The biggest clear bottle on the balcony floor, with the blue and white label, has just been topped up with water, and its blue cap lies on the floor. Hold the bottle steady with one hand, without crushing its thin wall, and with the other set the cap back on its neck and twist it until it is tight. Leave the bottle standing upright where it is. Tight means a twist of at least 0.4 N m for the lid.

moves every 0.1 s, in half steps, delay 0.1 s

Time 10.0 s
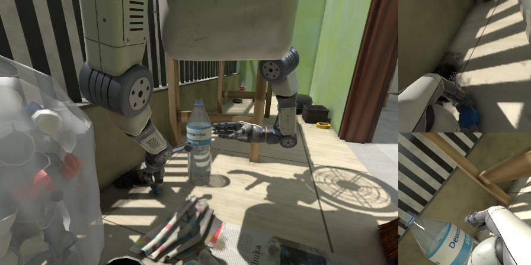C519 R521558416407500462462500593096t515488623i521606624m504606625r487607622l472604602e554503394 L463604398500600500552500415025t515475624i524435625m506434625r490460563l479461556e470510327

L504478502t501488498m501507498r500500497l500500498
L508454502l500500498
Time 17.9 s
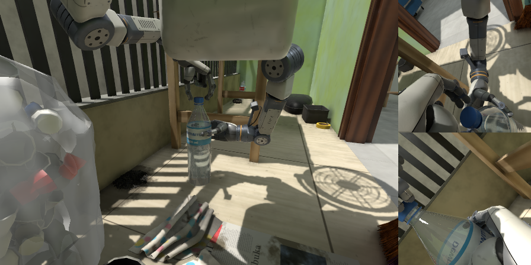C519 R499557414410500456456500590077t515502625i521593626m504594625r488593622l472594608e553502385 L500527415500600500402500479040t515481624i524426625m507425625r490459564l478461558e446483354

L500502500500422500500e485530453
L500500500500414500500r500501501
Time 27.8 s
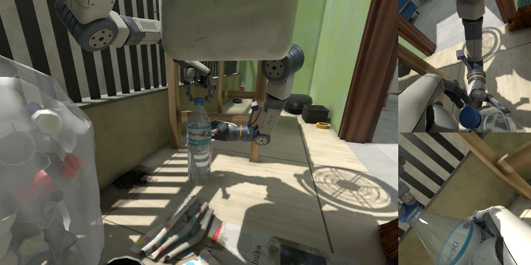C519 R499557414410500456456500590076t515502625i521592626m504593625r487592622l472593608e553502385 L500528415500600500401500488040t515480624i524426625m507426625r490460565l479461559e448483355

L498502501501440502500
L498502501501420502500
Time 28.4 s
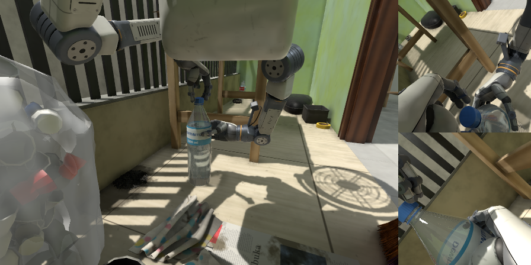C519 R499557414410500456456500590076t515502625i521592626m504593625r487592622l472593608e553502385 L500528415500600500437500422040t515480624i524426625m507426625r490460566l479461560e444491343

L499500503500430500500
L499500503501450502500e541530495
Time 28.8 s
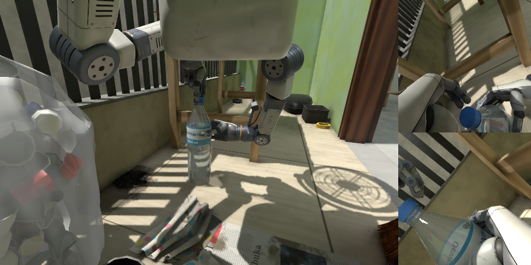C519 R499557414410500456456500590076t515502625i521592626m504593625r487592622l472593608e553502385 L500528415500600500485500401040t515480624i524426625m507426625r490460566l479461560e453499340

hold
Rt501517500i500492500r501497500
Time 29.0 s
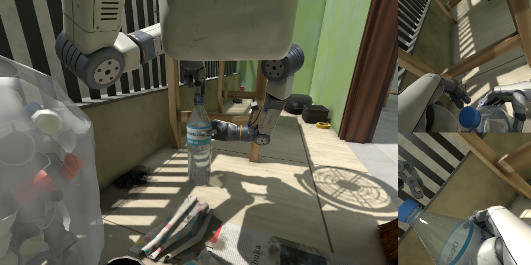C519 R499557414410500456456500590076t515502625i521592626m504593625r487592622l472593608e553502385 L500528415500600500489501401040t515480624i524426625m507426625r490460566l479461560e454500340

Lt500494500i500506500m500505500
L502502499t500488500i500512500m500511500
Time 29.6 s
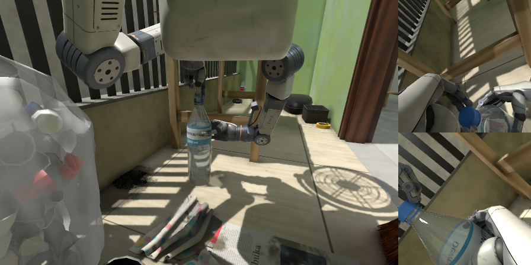C519 R499557414410500456456500590075t515502625i521592625m504593625r488592622l472593608e553502385 L500528415500600500489500401027t515476625i524435626m507434626r490460566l479461560e454500340

Lt504464486i498514495m499512494l501500497
Lt504467487m500513494r500500497
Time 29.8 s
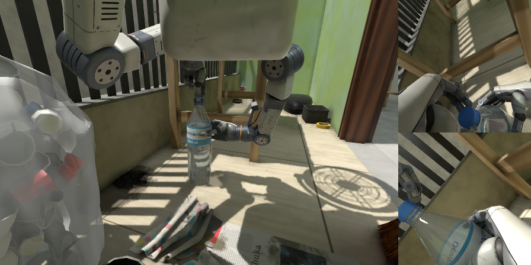C519 R499557414410500456456500590075t515502625i521592625m504593625r488592622l472593608e553502385 L500528415500600500489500401025t515474624i524434625m506433625r491460565l479461559e455500340

L500500500500502500500t504467487i498516495m500515494r500500497l501499497
L500500500500520500500
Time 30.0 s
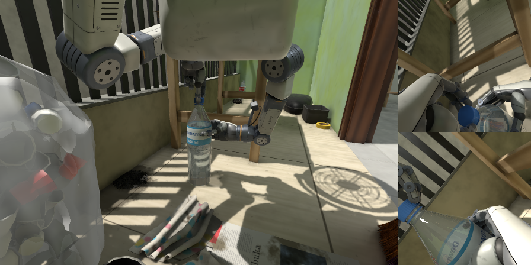C519 R499557415410500456456500590075t515502625i521592625m504593625r488592622l472593608e553502385 L500528415500600500488500401024t515472623i524434625m506433624r491460563l479461557e454500340

L500500500500542500500r500500497
L500500500498570501500r499500497l500500498
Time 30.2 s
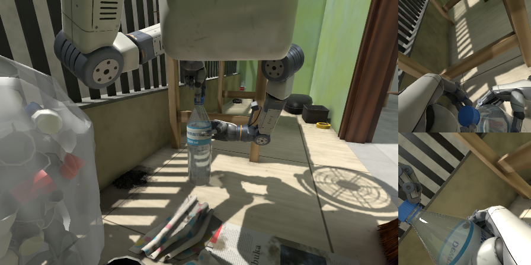C519 R499557414410500456456500590075t515502625i521592625m504593625r488592622l472593608e553502385 L500528415500600500482500402024t515473624i524434625m506433624r491460561l479460555e453499340

L500500500497590499500
L500500500499578498500
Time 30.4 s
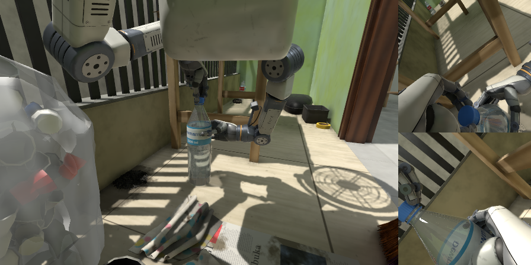C519 R499557414410500456456500590075t515502625i521592625m504593625r488592622l472593608e553502385 L500528415500600500466500406024t515473624i524434625m507433624r491460560l479460554e448495341

L500498500501556497500r500499498l500499498
L502498499501530497500
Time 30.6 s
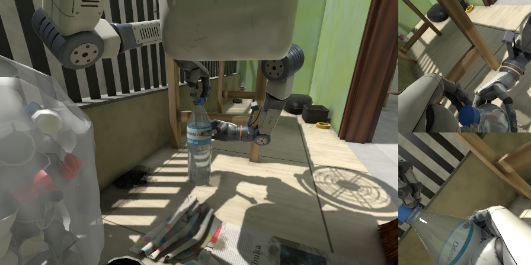C519 R499557414410500456456500590075t515502625i521592625m504593625r488592622l472593608e553502385 L500529415499600500432499426024t518473624i524434625m506434624r490460558l479460553e444491344

L503498498500512500500t497467487i497517494m500513495
hold
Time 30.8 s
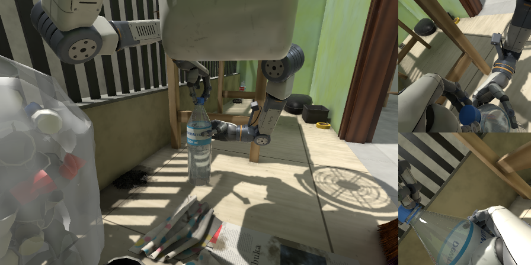C519 R499557414410500456456500590075t515502625i521592625m504593625r488592622l472593608e553502385 L500529415500600500425500434023t520472624i524434625m506435624r490460558l479459552e444489345

Lt495468487r500498499l500499499
L501500497500504500500
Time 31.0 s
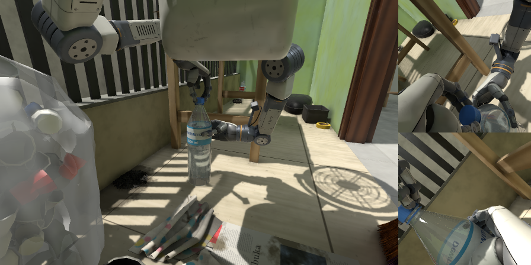C519 R499557414410500457457500590076t515502625i521592625m504593625r488592622l472593608e553502385 L500528415500600500423500436023t520472624i523433625m506435624r490459557l478459552e444489345

L501500497500518500500
Rt500517500r499497500l501500500 L499500498500536500500
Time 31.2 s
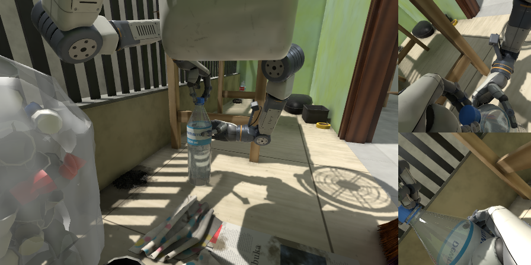C519 R499557414410500457457500590076t515502625i521592625m504593625r488592622l472593608e553502385 L500528415500600500423500436024t520472624i523433625m506435624r490458556l478459551e444489345

L500498500498544501500t494468487i499518494
L502498499498542501500
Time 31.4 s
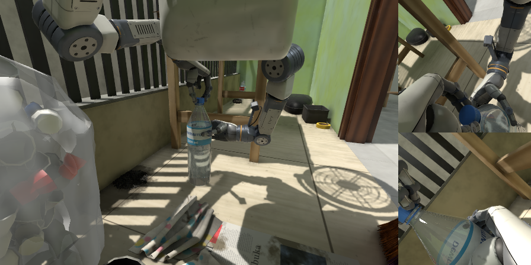C519 R499557414410500457457500590076t515502625i521592625m504593625r488592622l472593608e553502384 L500529415500600501418500443023t520472624i523433625m506435624r490458556l478458551e444487347

Rr500496500l500502499 L501498497499528498500t491468487m500512495
hold
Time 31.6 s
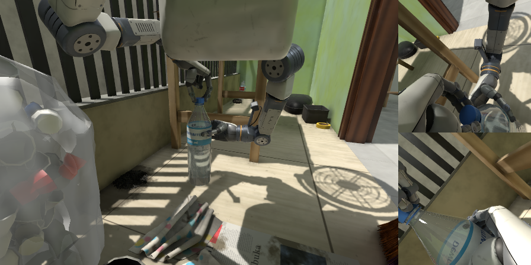C519 R499557414410500457457500590076t515501625i521592625m504592625r487592621l473593608e553502384 L500528415500600500408500460023t522472624i523433625m506435624r490458556l478458551e444486350

Rl499501500 L500498500500504500500
Lt489468486i498517494
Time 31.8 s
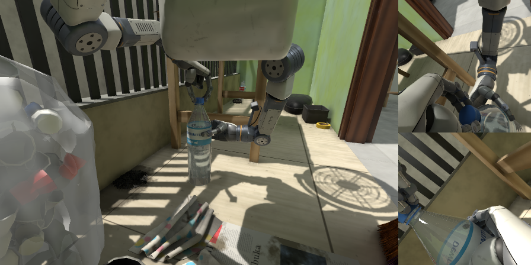C519 R499557414410500457457500590076t515501625i521592625m504592625r487592621l473594608e553502384 L500528415501600500407501464023t522472624i524434625m506435624r490458556l478458551e444485350

L502498499500504500500
L501498497500514500500
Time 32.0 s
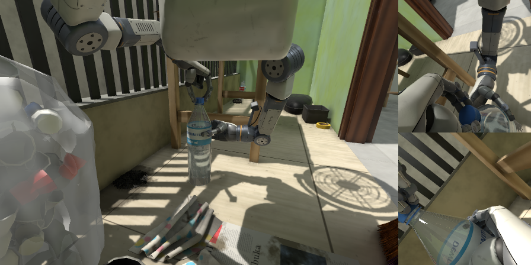C519 R499557414410500457457500590076t515501625i521592625m504593625r487592621l472594607e553502384 L500529415500600500407500464023t522472624i524434625m506435624r490458556l478458551e445485350

L501498497498522501500t488468486
L500498500498518501500
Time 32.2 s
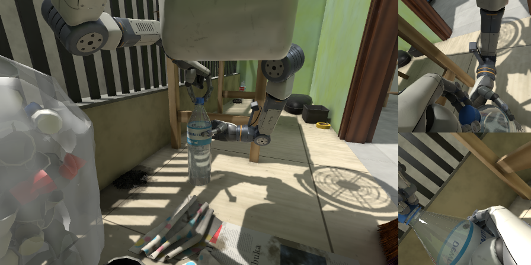C519 R499557414410500457457500590076t515501625i521592625m504592625r487592621l472594607e553502384 L500529415501600500406501466023t521472624i524434625m505435624r490458556l478458551e445485351

Lt486468486
hold
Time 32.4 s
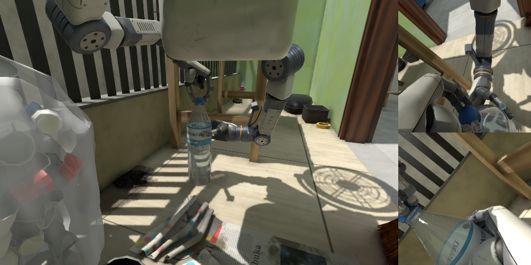C519 R499557414410500457457500590076t515501625i521592625m504592625r487592621l472594607e553502384 L500529415500600500404500473023t522472624i524434625m505435624r490458556l478458551e446484352

hold
Rt500509500i500496500m500499500r500498500 Lt493484495i499508498m501506498
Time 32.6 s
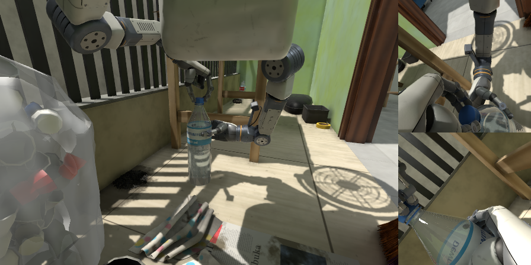C519 R499557414410500457457500590076t515501625i521592625m504592625r487592621l472594607e553502384 L500529415500600500403500474023t521472624i524434625m505435624r490458556l478458551e446484352

Rt500499500i500499500m500499500r500499500 Lt501500500i500501500m500501500
Rt500498500i500502500m500502500r500502500l500502499 Lt500502500i500498500m500498500
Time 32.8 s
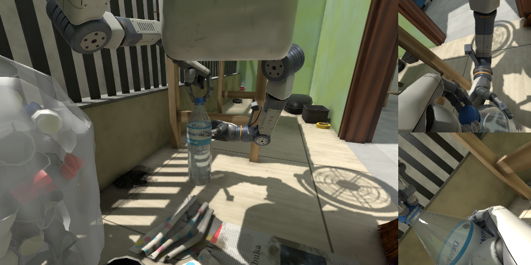C519 R499557414410500457457500590076t515501625i521592625m504593625r487592621l472594607e553502384 L500529415500600500403500474023t521472624i524434625m505435625r490458556l478458551e446484352

Rt500496500i500504500m500504500r500504500l500504498 Lt499504500i500496500m500496500
Rt500492500i500511500m500511500r500513500l500508496 Lt496511500i500489500m500489500r500501502l500501501
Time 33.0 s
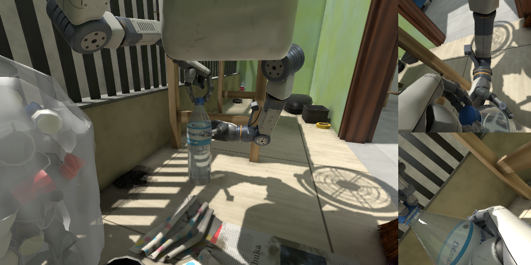C519 R499557414410500457457500590079t515499624i521593625m504593625r487592621l472595607e553502384 L500528414500600500403500475026t523474624i524433625m505434625r490458556l478458551e446484352

Rt500488498i500511499m500513500r500511500l500508496 Lt494521500i500482500m501478500r500503503l501503503
Rt500492498i500507499m500509500r500507500 Lt495516500i500486500m501483500r500502506l500501504
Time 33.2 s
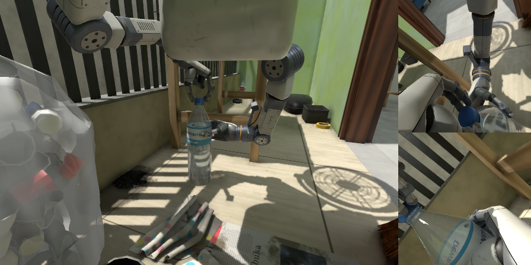C519 R499557414410500456456500590087t515496624i521598625m504597625r487597621l472598605e553502385 L500528414500600500403500475033t521477624i524429625m505430625r490458556l478458551e446484352

Ri500503499r500504500 Lt496509500m501491500r500501504l500501503
Rt500499500l500501499 Lt498501500r500500503l500500506
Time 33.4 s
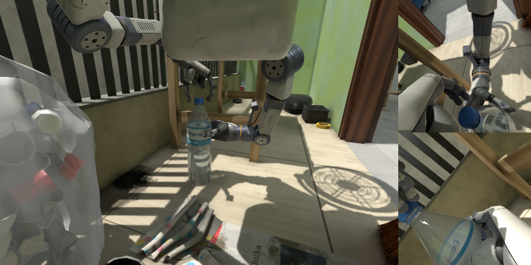C519 R499557414410500456456500590096t515488623i521603625m504606625r487604621l472603603e553502385 L500528414500600500403500475060t518491624i524417625m506415625r490460559l478460553e446484353

Lm500501500r500500502
Lt499499500r500500502
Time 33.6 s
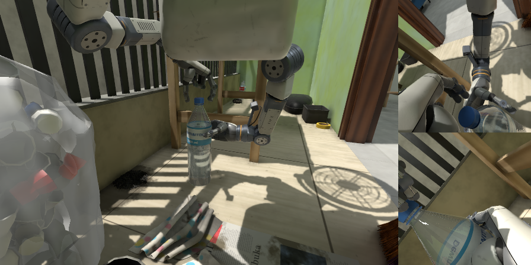C519 R499557414410500456456500590096t515488623i521605624m504606625r487607621l472604603e553502385 L500528414500600500403500475063t516492624i524415625m506414625r490460562l478460556e446484353

Lr500500502
Lr500500502
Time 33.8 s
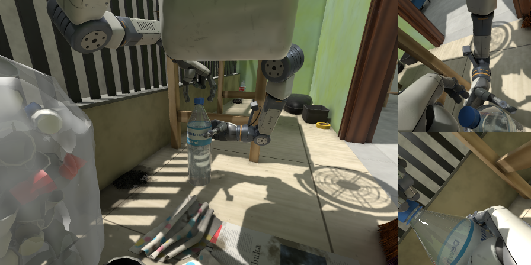C519 R499557414410500456456500590096t515487623i521606624m504606625r487607621l473601604e553502385 L500528414500600500403500475062t516492624i524415625m506414625r490460563l478461559e446484353

Ri500499500 Lr500500502
hold
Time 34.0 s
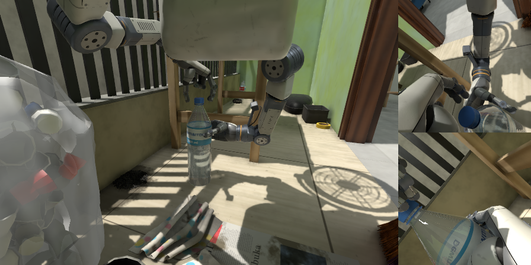C519 R499557414410500456456500590096t515487623i521606624m504606625r487607621l473601604e553502385 L500528414500600500403500475062t515492624i524415625m506414625r490460564l478460559e446484353

Lr500500501
hold
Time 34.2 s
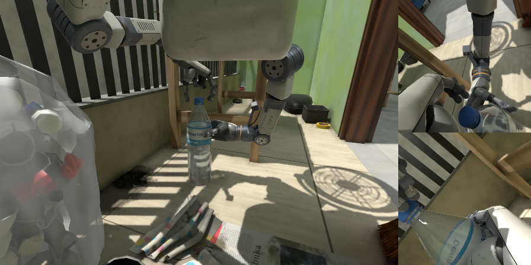C519 R499557414410500456456500590096t515487623i521605624m504606625r487607621l473601604e553502385 L500528414500600500403500475062t515492624i524415625m506414625r490460565l478460559e446484353

hold
L500494500
L500482500
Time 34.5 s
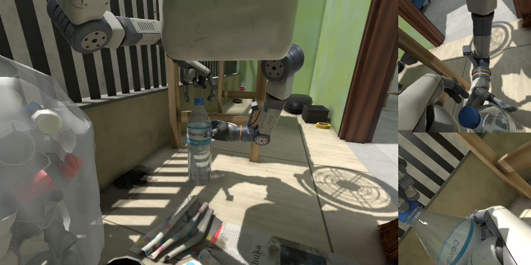C519 R499557414410500456456500590096t515487623i521605624m504606625r487607621l473601604e553502385 L500528414500600500403500475062t515492624i524415625m506414625r490460566l478460559e446484353

R506500503 L500466500
R519500510 L500454500
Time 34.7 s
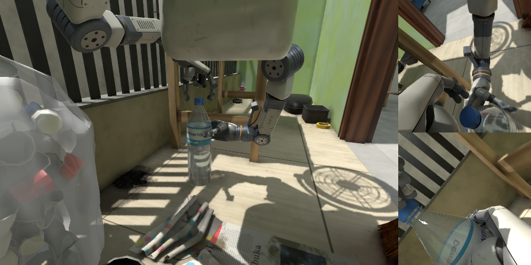C519 R499557414410500456456500590096t515487623i521605624m504606625r487607621l473601604e553502385 L500527414500600500403500475062t515492624i524415625m506414625r490460566l478460559e445484353

R532500516 L500444500e479460512
R540498521 L501434502e471438517
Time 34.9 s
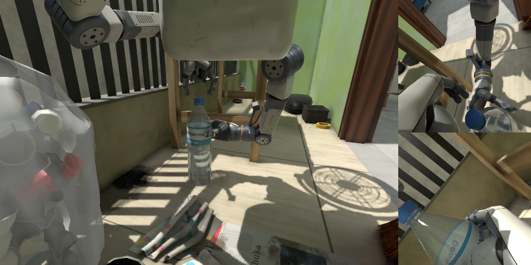C519 R500557415410500456456500590096t515487623i521605624m504606625r487607621l473601604e553502386 L500522414500600500403500475062t515492624i524415625m506414625r490460566l478460559e444482354

R551498528 L501436502500500500500e472436516
R564498535 L500450500e479446512
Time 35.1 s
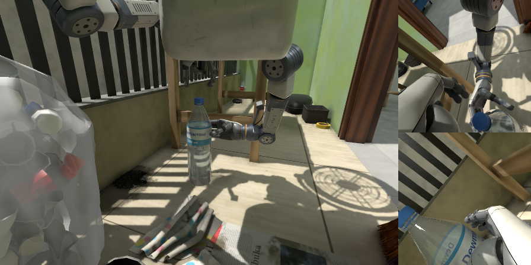C519 R505557418410500456456500590096t515487623i521605624m504606625r487607621l473601604e554502388 L500515415500600500403500475062t515492624i524415625m506414625r490460566l478460559e441475355

R569496539500502500500 L500468500e487466505
R565492541500504500500 L502486499e495484503
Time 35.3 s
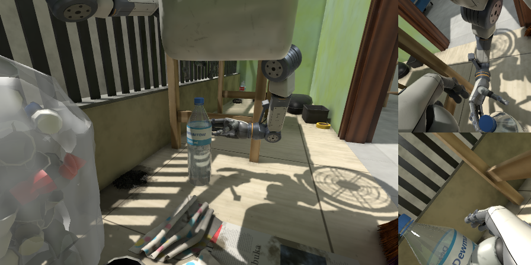C519 R512557421410500456456500590096t515487623i521605624m504606625r487607621l473601604e555502393 L500509414500600500403500475062t515492624i524415625m506414625r490460566l478460559e439469357

R552492534500506500500
R536492526500508500500
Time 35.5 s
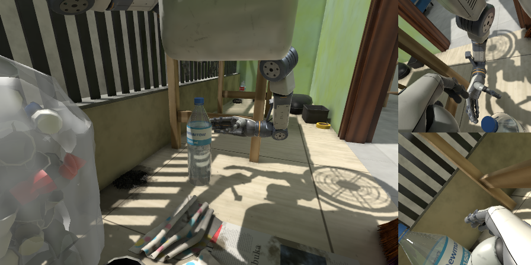C519 R519556426409500458458500591096t515487623i521605624m504606625r487607621l473601604e555502399 L500507414500600500403500475062t515492624i524415625m506414625r490460566l478460559e438467357

R519494517500506500500
hold
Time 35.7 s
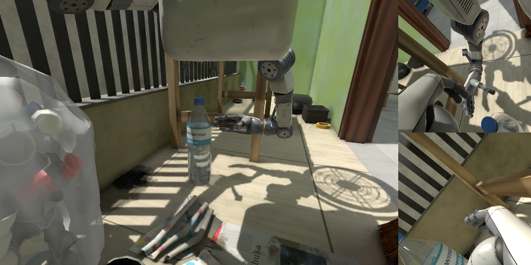C519 R523555429408500460460500592096t515487623i521605624m504606625r487607621l473601604e555502402 L500507414500600500403500475062t515492624i524415625m506414625r490460566l478460559e438467357

R501498502
hold
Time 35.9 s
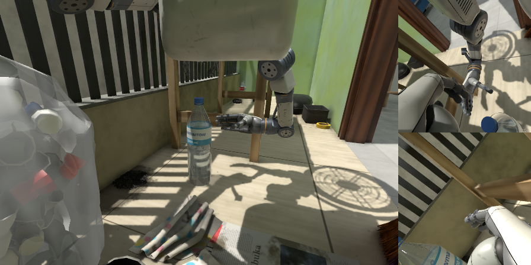C519 R524555430408500461461500592096t515487623i521605624m504606625r487607621l473601604e555502403 L500507414500600500403500475062t515492624i524415625m506414625r490460566l478460559e438467357

hold
hold
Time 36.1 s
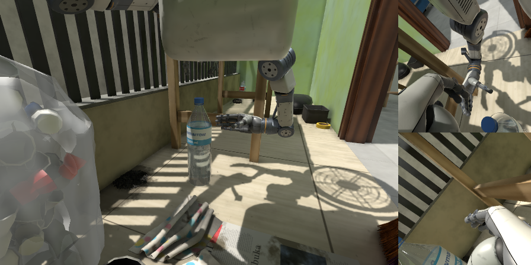C519 R524554430408500461461500592096t515487623i521605624m504606625r487607621l473601604e556502403 L500507414500600500403500475062t515492624i524415625m506414625r490460566l478460559e438467357

hold
hold
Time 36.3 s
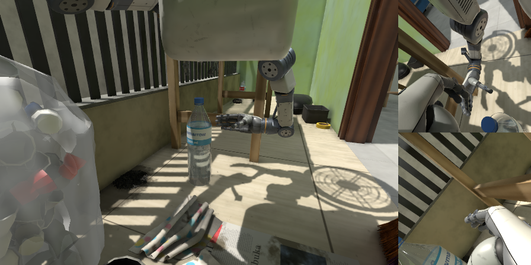C519 R524554430408500461461500592096t515487623i521605624m504606625r487607621l473601604e556502403 L500507414500600500403500475062t515492624i524415625m506414625r490460566l478460559e438467357

hold
hold
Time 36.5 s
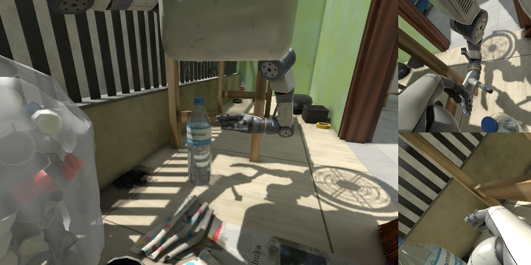C519 R524554430408500461461500592096t515487623i521605624m504606625r487607621l473601604e556502403 L500507414500600500403500475062t515492624i524415625m506414625r490460566l478460559e438467357

hold
hold
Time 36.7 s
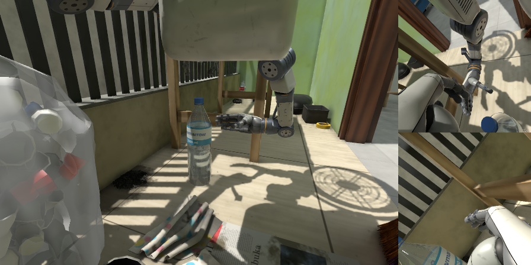C519 R524554430408500461461500592096t515487623i521605624m504606625r487607621l473601604e556502403 L500507414500600500403500475062t515492624i524415625m506414625r490460566l478460559e438467357

done
